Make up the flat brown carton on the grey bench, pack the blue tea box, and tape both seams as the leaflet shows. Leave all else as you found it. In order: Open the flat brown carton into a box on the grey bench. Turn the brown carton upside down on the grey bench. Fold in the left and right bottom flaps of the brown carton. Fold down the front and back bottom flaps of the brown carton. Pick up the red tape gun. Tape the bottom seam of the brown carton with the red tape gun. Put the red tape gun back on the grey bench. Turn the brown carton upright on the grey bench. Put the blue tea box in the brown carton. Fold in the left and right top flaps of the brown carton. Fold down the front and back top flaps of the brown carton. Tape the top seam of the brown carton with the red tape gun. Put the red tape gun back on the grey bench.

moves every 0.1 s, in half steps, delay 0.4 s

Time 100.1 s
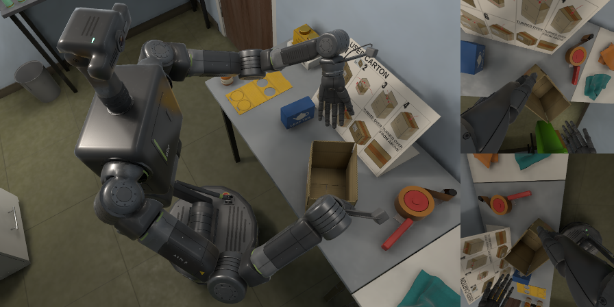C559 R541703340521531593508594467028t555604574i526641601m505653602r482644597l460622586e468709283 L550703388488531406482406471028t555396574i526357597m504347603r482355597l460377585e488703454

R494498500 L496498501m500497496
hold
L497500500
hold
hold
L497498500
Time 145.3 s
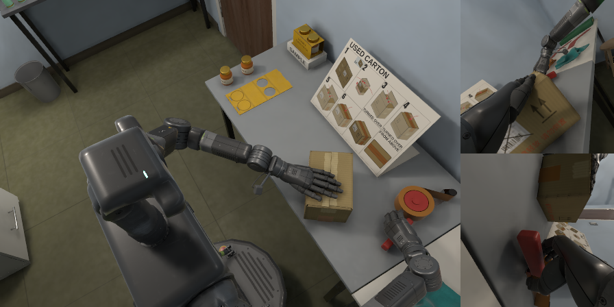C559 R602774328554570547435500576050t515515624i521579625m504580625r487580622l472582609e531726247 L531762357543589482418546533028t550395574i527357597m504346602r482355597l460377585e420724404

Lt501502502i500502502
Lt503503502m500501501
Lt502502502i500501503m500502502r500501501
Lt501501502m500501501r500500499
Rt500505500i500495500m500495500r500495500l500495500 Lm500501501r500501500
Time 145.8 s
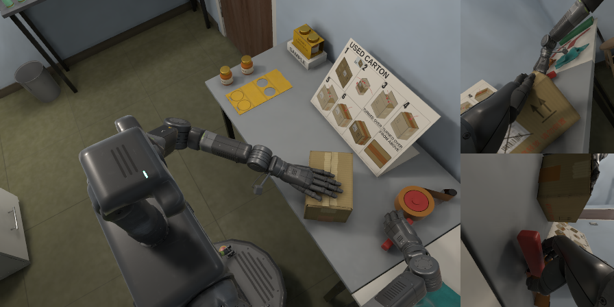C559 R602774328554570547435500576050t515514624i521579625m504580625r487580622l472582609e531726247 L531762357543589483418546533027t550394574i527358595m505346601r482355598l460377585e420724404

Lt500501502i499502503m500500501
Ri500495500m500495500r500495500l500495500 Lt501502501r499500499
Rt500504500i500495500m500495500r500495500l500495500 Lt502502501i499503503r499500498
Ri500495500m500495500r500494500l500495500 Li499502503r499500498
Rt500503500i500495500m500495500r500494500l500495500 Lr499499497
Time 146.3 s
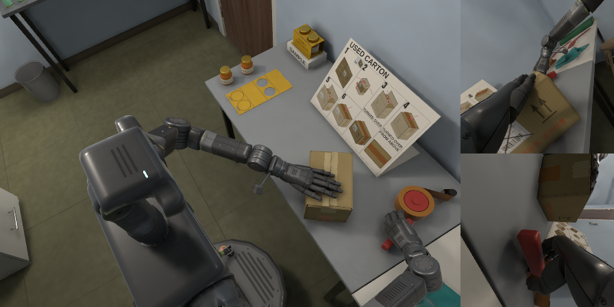C559 R602774328554570547435500576046t515516624i521577625m504577625r487578622l472579609e531726247 L531762357543589483418546533028t551395574i527357597m505347601r483355598l460377585e420724404

Rt500503500i500495500m500495500r500494500l500495500 Lm500500499r499499496
Rt500503500i500495500m500495500r500494500l500495500 Lt502501502i499501501r499498495
Rt500504500i500495500m500495500r500494500l500495500 Lt501501502m500501500r499497494
Rt500504500i500495500m500495500r500494500l500495500 Lt500501502r500500501
Rt500504500i500495500m500495500r500494500l500495500 Lm500500501r501501502
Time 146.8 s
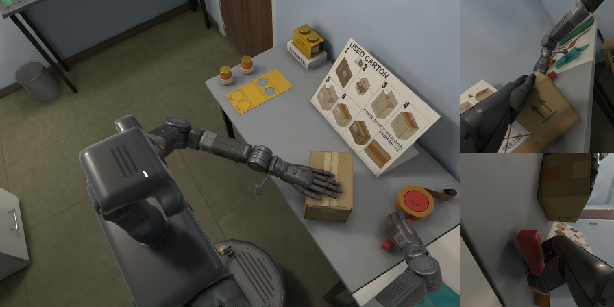C559 R602774328554570547435500576033t515522624i521569625m504569625r488569622l472571609e531726247 L531762357543589482418547533028t551395574i527357597m505346602r482355598l460377585e420724404

Rt500504500i500495500m500495500r500500499l501494500 Lm500499500r501502504
Rt500501500i500495500m500495500l501494500 Lm500500501r501501502
Ri500499500m500499500r500499499l500495500 Li500502503m500501502
Rt501511497i500495498m500497498r500499500l500497500 Lr500501501
Rt502523493i499491496m500495497 Lm500499499
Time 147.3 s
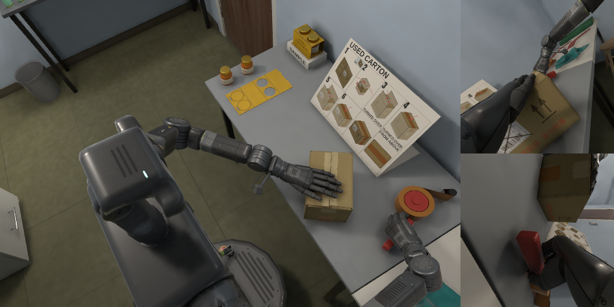C559 R602774328554570547435500576021t515526624i521562625m504562626r487561622l472563609e531726247 L531762357543589482418546533029t550395574i526356596m505346601r482354596l460377585e420724404

Rt503530489i499486494m500493496r500497499 Li500501502m500501501
Rt503528490 Li500501501m500501500r500501501
Ri500485494m501491496l500499500 Li500502502m500500499l501501501
Li500503503m500501500
Li500502502m500501501r500501502
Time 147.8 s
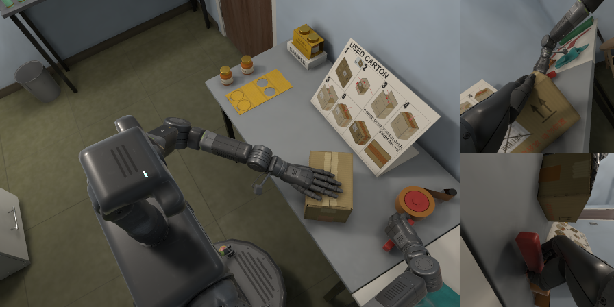C559 R602774328554570547435500576017t515528624i521560625m504561625r487561621l472558609e531726247 L531762357543589482418546533029t550395574i527356596m505345601r482354597l460377585e420724404

Rr501497499 Li500503503l500501501
R499486501501500499500 Li500501501r500501501l500499500
R497464500504500496500 Lr500503503
R499444499506500494500 Lr500501500
R499436499504500493500e504492469 Li500501500r500500499l500500499
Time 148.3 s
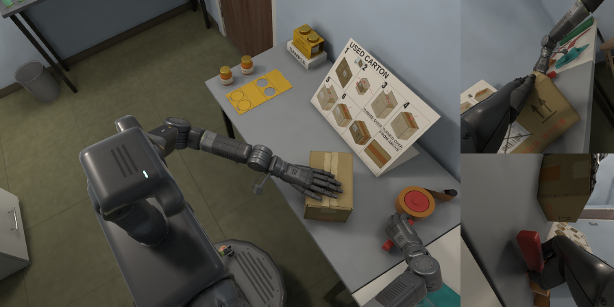C559 R602774328554570547435500576016t515529624i522560625m504561625r487561621l472557609e531726247 L531762357543589482418546533029t550395575i527357597m505346601r482355597l461378585e420724404

R499432499506500492500e504492469 Lt501500500i500501500r499500498l499499498
R497426500510500490500e501494469 Lt500500499i500501499r499500498
R497418500513500488500 Li500500498r499500498l499499498
R499408499515500483500m500489495 Li500500497r500500497l500499499
R499402499517500481500 Lt501500501i500499496
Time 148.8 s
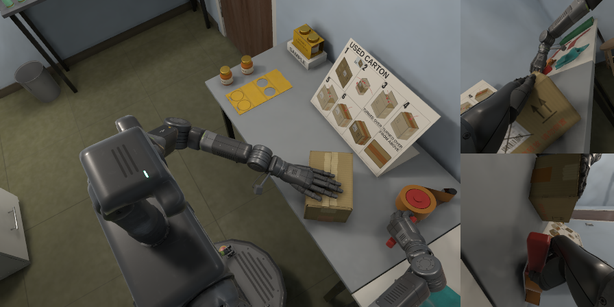C559 R602764328557566549435501576016t515529624i522560625m505562626r488561621l472557609e531725241 L531762357543588483418547533028t551395575i527357598m505347601r483356599l461377586e420724404

R497402497517500481500 Lt502501501i501498496m500501501l500499498
R487398507514498498500 Lt501501501i500500497r500501499l499499498
R471392522506492527500 Lt500501501i500502502
R460388536499484551500 Li500502503
R455390537496482559500 Lt501501502i500501503m500502503
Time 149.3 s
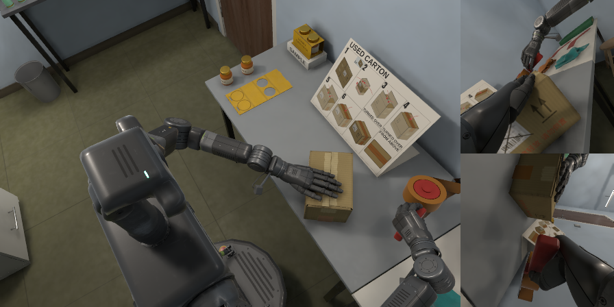C559 R602742328564553555435500576017t515529624i523559625m505562626r488560621l472557609e531723234 L531762357543589483418546533028t551394574i527356594m505346601r482355596l460376585e420724404

R454390538497482561500 Lr500500502l500500498
R454392538499484562500 Lt500501502i500501502l500500498
R454390538499484562500 Li500501503m500502503r500501503l499499498
R458392537497484561500 Lr500502503l499499497
R457398541497484561500 Lr500501502l499498496
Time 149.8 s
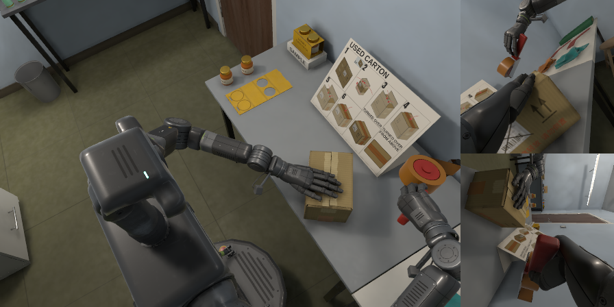C559 R594719333543567560432481571017t515529624i523559625m504562626r488560621l472557609e540714239 L531762357543589483418546533029t550394573i527356595m505346600r482356595l460377585e420724404

R458410548499484559500 Li499503504m500503503r500501502l499498495
R458426560494492555500 Li499504505m500504504l499497494
R457444574486504546500 Lt500501502m500503503l499497494
R455466589476518536500e497480547 Li499505505l500498497
R455486606470528526500e495482544 Li500501501l500500499
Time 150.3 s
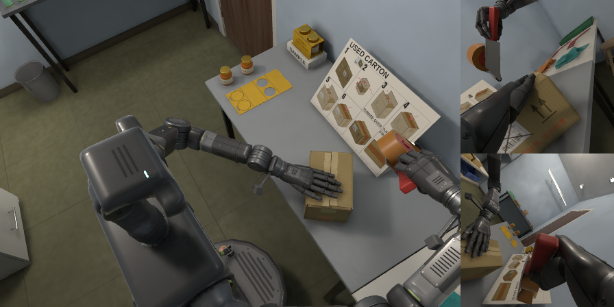C559 R580691344487580558444446563016t516529624i522560625m504561626r488558620l472557609e550697261 L531762357543589483418546533029t550395574i527355596m504346602r482355597l460376585e419724404

R456500616466532522500 Li499504503m499502502
R457508621466534522500i498483494m500490495r500501501 Li500501501
R459512622466536522500 Li500501500r500500501l500501500
R459514625464536520500
R462514619464534520500t500525491i498482493r500499500 Lm500502502
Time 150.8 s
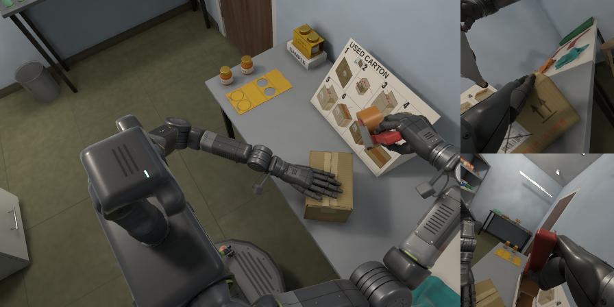C559 R568682366465582546472444578016t517529624i522561625m504560626r488558620l472557609e549690276 L531762357543588482418547533028t550395574i527357597m504347602r482355598l460376584e420724404

R463512612468530519500 Lt500501501r500503503
R469510595473526515500e451424588 Li500500501r500504504
R482506556483518508500e469444552 Lr500503503l500499498
R497498517 Lt500500501i499501501r500500499l500499498
R504498496t499525491m501489495r500499500 Li499502502
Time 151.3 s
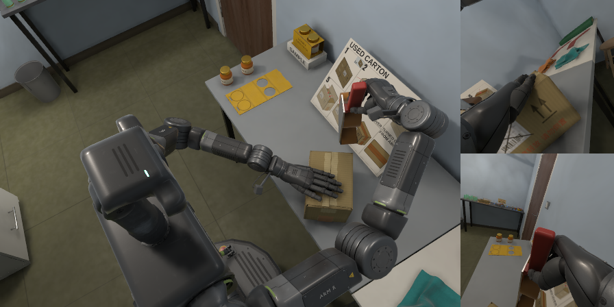C559 R557686396459587528507472596016t518530624i521562626m503560626r488559621l472557609e541677298 L531762357543589483418546534028t551395575i527357596m504347602r482355597l460378586e420724404

Ll499499497
Lt500501501r500501501l499498496
Lt499500501l499498495
Rt498525491r500498500 Lt500501501r500500501l499497495
Ll499497494
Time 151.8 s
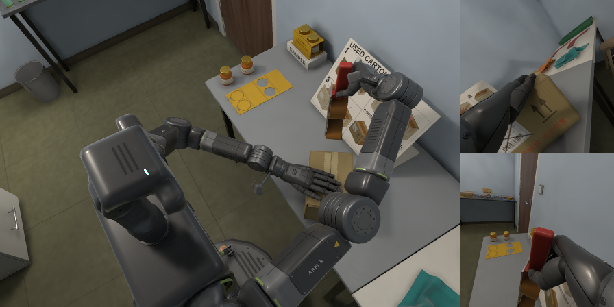C559 R553687406456587523518483597016t517530624i521562626m503560626r488559621l472557609e537670305 L531762357543589483418546534028t551395574i526356596m504347602r482355597l460378586e420724404

R499494496 Lt499501501i500502503l499497493
Lt500501502m500502503l499497493
Lr500501501l500498497
Li500502502l501500500
Rt497525491r500497499 Li500501502l500501501
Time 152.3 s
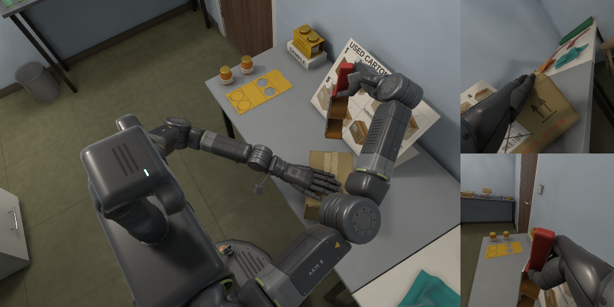C559 R553687406456587523517483597016t517530624i521561626m503560626r488558622l472557609e537670305 L531762357543589482418546533028t550395574i526356596m504346601r482354597l460376583e420724404

R500514492 Lm499502502
R499544484503500500500e519536471 Li500502502r500501501l500501500
R498570477e524554461 Li500503503
R498574474503498500500 Lm500502503r500502501
R496568476501498501500 Lt500501502i500502502l500500499
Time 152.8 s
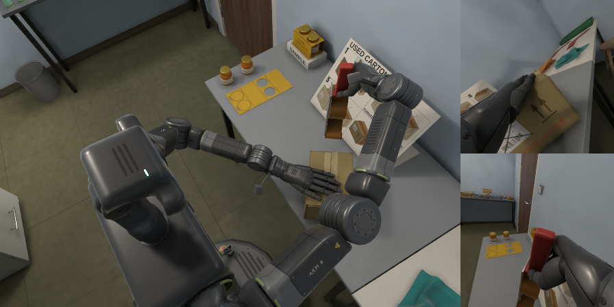C559 R553687406457587523517483597016t516530624i521561626m503560626r487558622l472557609e538671304 L531762357543589482418546533028t551395574i527356596m504346602r482355597l460376584e420724404

R496562476 Lm500502502r500501501
R494544473494500503500 Lm500505505
R494522467486500502500 Lm500506506r500500501
R492502463480500505500 Lt498500501m499501501l500499498
R492498460477500505500 Ll499499497
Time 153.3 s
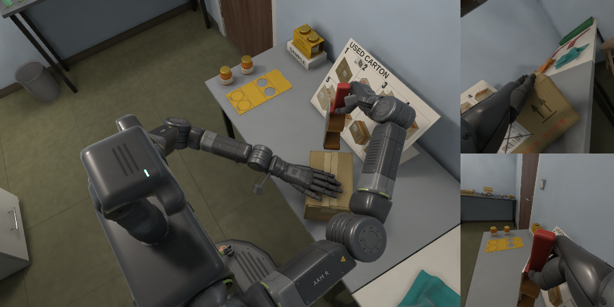C559 R553703402456587524517482597016t516529624i521561626m503560626r487558622l472557609e541682297 L531762357543589483418546534028t551395575i527357597m504346602r482356597l460377586e420724404

R494496470482500504500t500527490i499486494m501490495 Lt499500500m499500499l499498496
R498496483 Lm500501499l499498495
R500498489t505526491m501487494r502492497 Lt501501501m500501499l499497494
Li500501501m499501499l499497494
Rt508526491i500487495 Lt500501501m499501499l499496493
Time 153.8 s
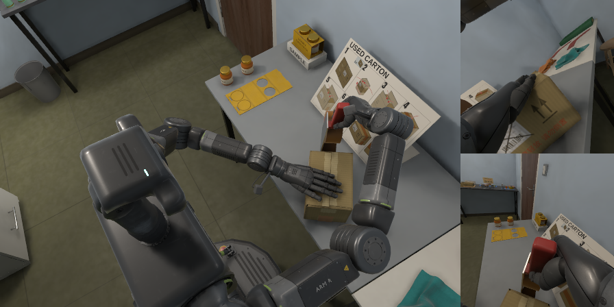C559 R551710393453588513517495598017t511528624i521559625m504562626r487561622l472557609e544685292 L531762357543588483418547534028t551395575i527357597m504347603r482355598l460378586e420724404

Lm499501498l499497495
R499494493 Li500500501m499500497l500499498
R495482491494500500500 Lm499500497l501500500
R492470491497500500500t509526491 Lm500500498l500500501
R492458488 Li499503503m500500498r500501501l500501501
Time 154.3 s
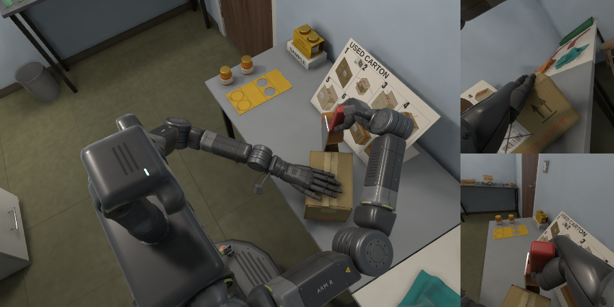C559 R551710393453588512517496598017t510529624i520558625m505563626r487563623l472557609e544686291 L531762357543589482418547533028t551395574i527357597m504347603r482355598l460375583e420724404

R495454483499500501500 Li499504504m500501502l499500500
R496452479500498500500t510526491r501492497 Lm500501503l500501501
R495460474504500499500e515488475 Li499502502
R492470463509500497500 Lt500501502r499502502
R491482450514500498500 Lm501501502
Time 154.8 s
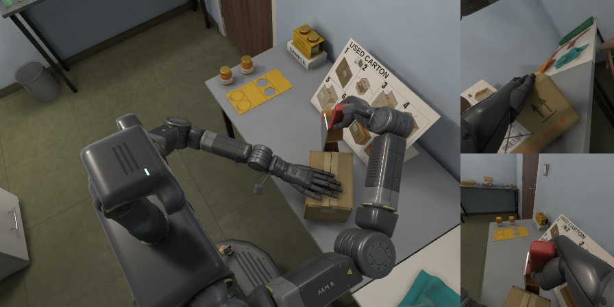C559 R549704392454588514517494598017t510529624i521559625m505563626r487563623l472557609e545684289 L531762357543589482418546533029t551395574i527355596m504347599r483354596l460376584e420724404

R489492445517500498500t510526491
R489498445518500496500 Li500503503m501501503
R490502446518498496500 Lr500502502
R491504447520498498500 Lt500501503l501501501
R491504447517500498500 Lm500503503r500502503
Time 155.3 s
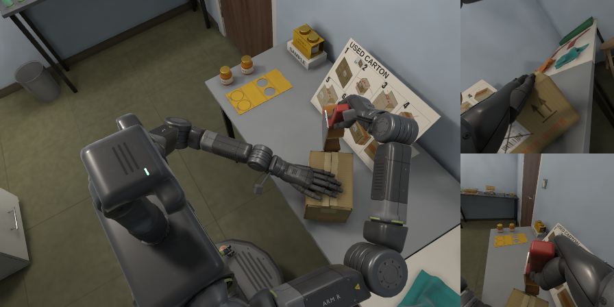C559 R548697385456586525517480597017t511529624i521559625m505563626r487563622l472557609e550689276 L531762357543589482418546533029t551395574i527356596m504346601r482355597l460376584e420724404

R490504446511500497500t508527490r500496498 Li499503504m500504505r500503503
R490504446509500497500 Lt500502502i499503504m500503503r499502503l500501501
R489502445506500500500m500489496 Lm500502502
R489502445503500500500m500490497r500499500 Lt501502502i500502503m500503503
R490502449501500499500 L496506501m500501501r500501501
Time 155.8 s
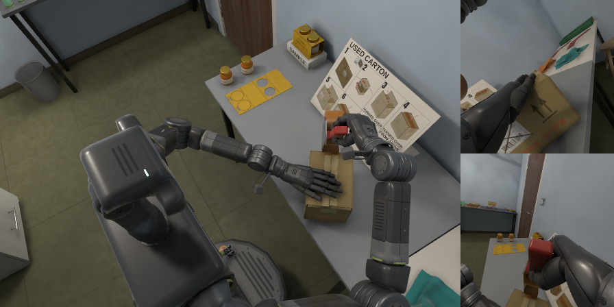C559 R545697373459581542516461591017t515528624i521559625m505561625r488560621l472557609e549700259 L531762357543589482418546533028t551395574i527357596m505346602r482355597l460377585e420724404

R494502467 L497486503t501501501i500502502m500501500l500499500
L497462503t501500500i500505505
L496444504t501499499i500502501
Rt504529489m500492497 L487442507504500507500t503499499i500497496m500499499r500499499
L470454512508502517500t504500499i501494493
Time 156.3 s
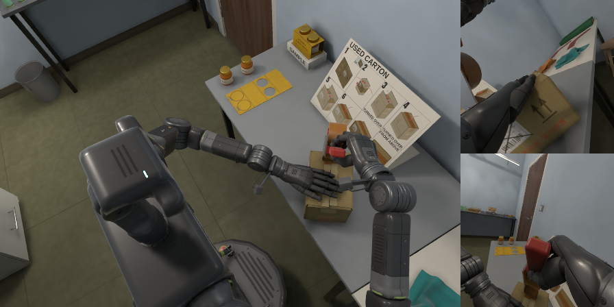C559 R543698360461579548515455588016t517528625i521559625m504559625r487558620l472557609e547703245 L531762357542589483418546533029t550396576i526357598m504347602r482355598l460378586e420724404

L457462519512502527500
L449472521513502531500
L446476521515502533500t501500500
L450488520513502534500i500497496
Rt503529489 L454498519515500533500
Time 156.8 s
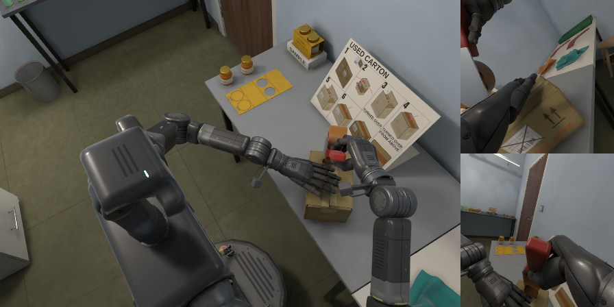C559 R543698359460579547515455588016t517528625i521559625m504559625r487558620l472557609e548703245 L528751358537592485415539535027t554396575i526361602m504347602r482355598l460377585e420719408

L459508515512500530500t499500500
L464514512511500526500t500500499
L472526508507500516500
L480530505
L487522501
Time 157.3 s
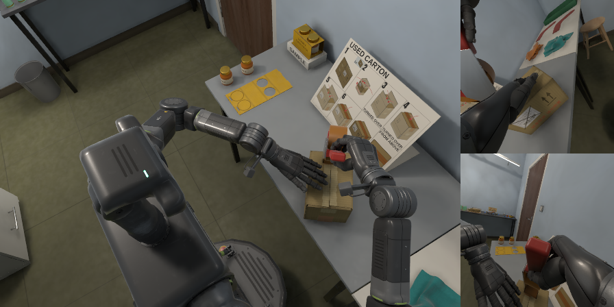C559 R543698359460579547515455588016t516528625i521559625m504559625r487558620l472557609e548703245 L513748364506600498408507539028t556396575i526360601m504347602r482355598l460377585e422709415

L490516501t500500501i501499498m500501502
L494512500i501500499
Rt502529489 Lm501504505
Lm501506508r501502502
R496500487 Li501504503m501507509
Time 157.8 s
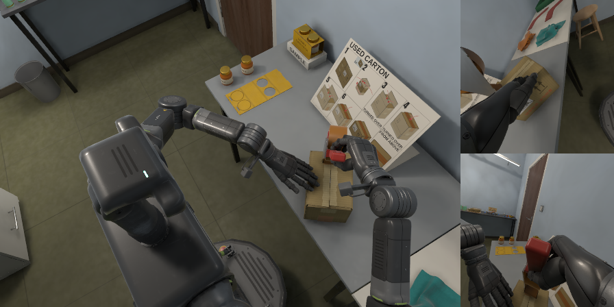C559 R543698359460579547515455588016t516528625i521559625m504559625r487558620l472557609e548703245 L508751366499600501408499539032t556396574i526356597m504343596r482354596l460377585e420709415

R494500464e498494463 Li502501499
R491500445e494494442 Li502501499m501509510r501502502
R487500435500500500500e489494436 Li502500498m501509510r501502502
R485502432 Li502500497m501510511
R483502430500498500500 Li502499496r500502502
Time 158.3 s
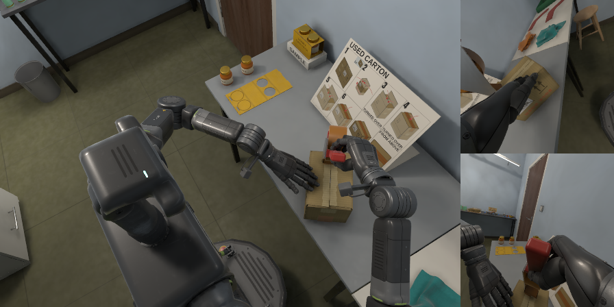C559 R543698359460579547515455588016t516528625i521559625m504560625r487558620l472557609e547703245 L508752366500600500408500539032t556396575i526356597m504342597r482354596l460377585e419709415

R483502430 Lm501510511r500502503
R483500430500500500500 Li500500499m501511512
R485500432500500500500 Li499499501
R486502430 Lm501512513
R486502436500498500500 Li499501503m501513514r500502502
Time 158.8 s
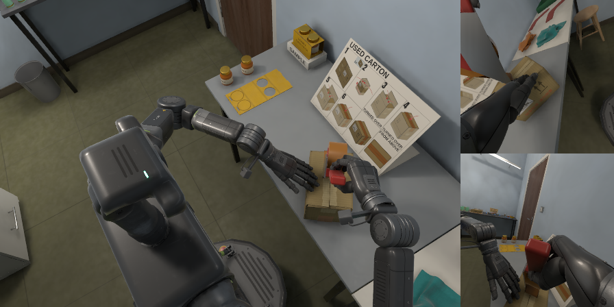C559 R540698341460578549515453587016t515528625i521559625m504560625r487558620l472557609e543702224 L509752366500600501408500538032t556396575i528356594m504343598r483355597l460377585e419709415

R487504446503498500500
R488504459506500500500 Lm502514515
R492504466507500499500 Lm502515515
R492506469511500497500 Lm502515515
R494508470518498496500 Lm502516515
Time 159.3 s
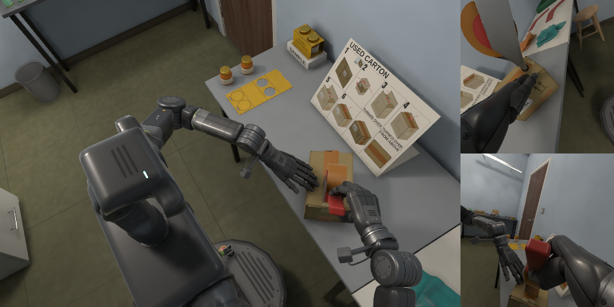C559 R537699323461577550514451586016t515528625i521559625m504560625r487558620l472557609e535697206 L509752366501600501408500539032t556396575i527355596m504344598r482355598l460377585e419709415

R492512472526498495500t502529489m501492497e454518466 Lm502516516r501501501
R495512472533500494500 Lm503516516
R495512472536500491500 Lm503517516
R495514469536500491500
R492522463536496491500t500527490i500483494 Lm503518517r501500500
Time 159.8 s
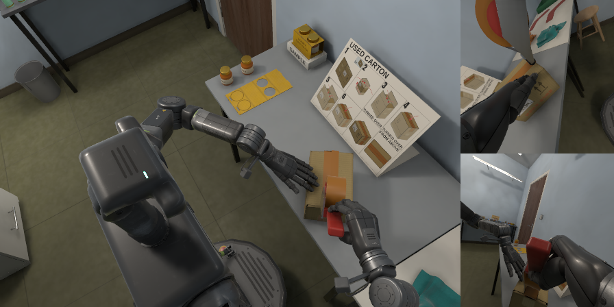C559 R535700315462572558514442580016t515528624i521559625m504560625r487559620l472557609e528696197 L509751366501600501408501539031t556396575i527356597m504345599r482356598l460377585e419709415

R491534456536494488500
R488542450536492485500t496525491i500481493 Lr500499499
R489544447536490482500e429562529 Lr499499499
R490546449536488482500 Lm503518517
R494552456536488485500e453558553
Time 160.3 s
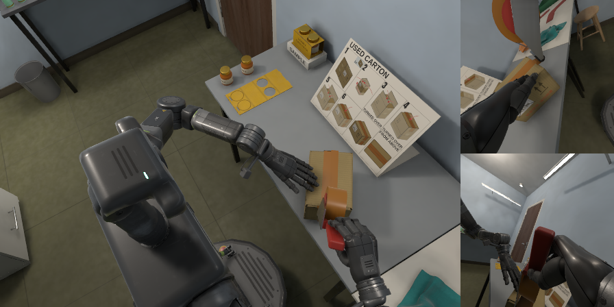C559 R534705306466552578508418557016t519530624i521562626m504560625r487558620l472557609e505718196 L509751366501600500408501538030t556396575i527356597m504346601r483356599l460377585e419709415

R499558465533486488500e470558564
R504564472531486487500e493546562 Lm503518517
R506566478530484485500
R506566478530484485500t495526490 Lm503518516
R506548483523488489500 Lm503517516
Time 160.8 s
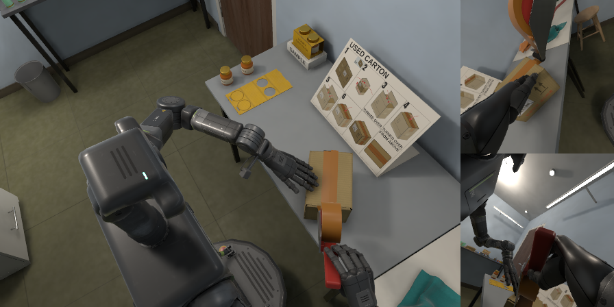C559 R532717293465530589493405530016t518529624i522561626m504560626r487558620l472557609e490732206 L509751366501600500408501538030t556396575i527356597m504346601r482355597l460377585e419709415

R503522494
R500504503503496497500 Lm503518516
Lm503518516
hold
R500496503 Lm503519516
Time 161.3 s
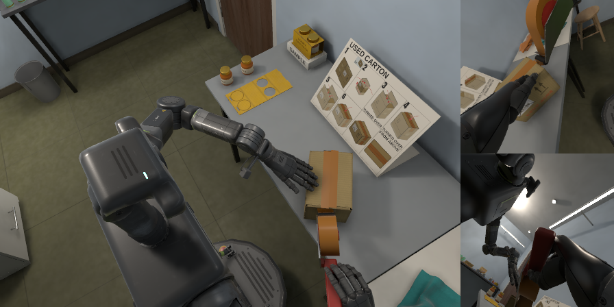C559 R534731287458514590482402507016t517530624i522561626m504560626r487558620l472557609e492738216 L509751366502600500408501538030t556396575i527356597m504346601r482355597l460377585e419709415

R500496503503500500500
R501496504
R503496506
Rt495525491
R500498503504500499500
hold
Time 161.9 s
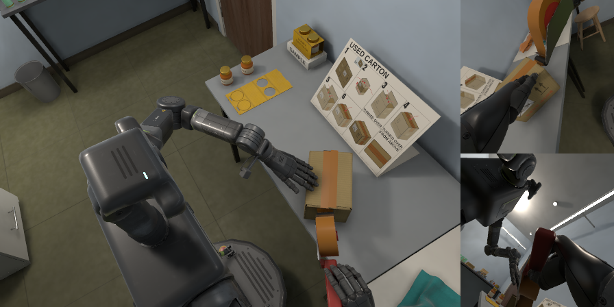C559 R533731287457514589481402507016t517530624i522561626m504560626r487558620l472557609e493738216 L509751366502600500408502538030t556396575i527356597m505347602r482355597l460377585e419709415

hold
R501498510503500500500 Lm502518516
R502500517506500500500
R504502521508500500500
R504502521
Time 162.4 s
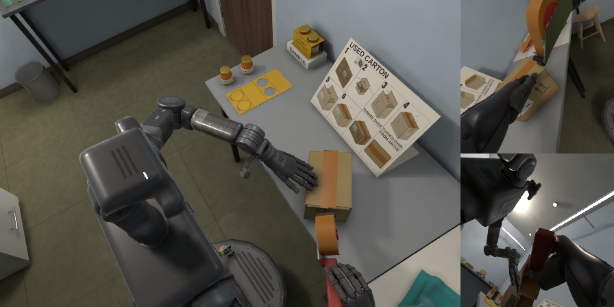C559 R534731288458514590481402506016t515529624i522561626m504561626r487558620l472557609e493738217 L509751366502600500408502538030t556396575i527356597m505347602r482355597l460377585e419709415

R502500517
hold
Rt492527490m500495498
Lm504517515
hold
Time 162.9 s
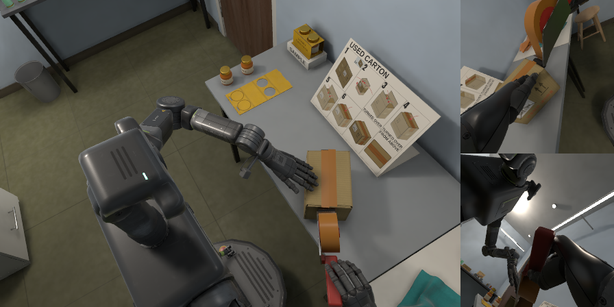C559 R534732291458511590481402503016t519529624i522561626m504558625r487558620l472557609e494739220 L509751366502600500408502538029t556396575i527356597m503347602r482355597l460377585e419709415

R498504507t490526490i498482492
R498514507
R500522508 Lm505517515
R501524507
R500518506 Lm505516515
R500508506t489526490
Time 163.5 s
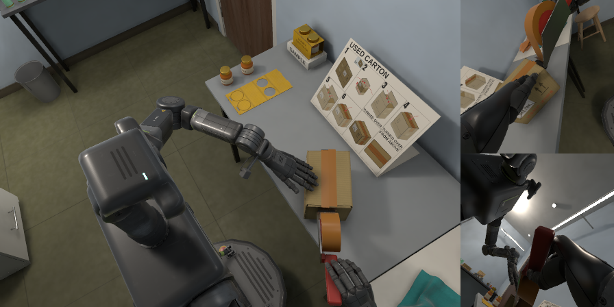C559 R534733291458512590481402504016t519529624i520561626m504558625r487558620l472557609e494740220 L509751366502600500408502538029t556396575i527356597m504347602r482355597l460377585e419709415

hold
hold
R495480513493506504500e489492477
R490462518479510509500e473484454
R485450519471514513500e467480445
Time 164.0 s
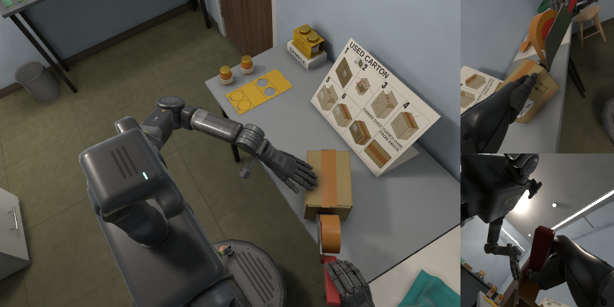C559 R534737291457512590481402504016t519529624i520561626m504558625r487558620l472557609e494740222 L509751366502600500408502538030t556396575i527356597m504347602r482355597l460377585e419709415

R487450518471514513500t489526490m501494497e469480450
R492452521474514514500e480478456
R498452527473512515500e495476460 Lm504516514
R505454534471512516500e511472462
R506452533471512516500t497525491m500491496r501496499e522466462
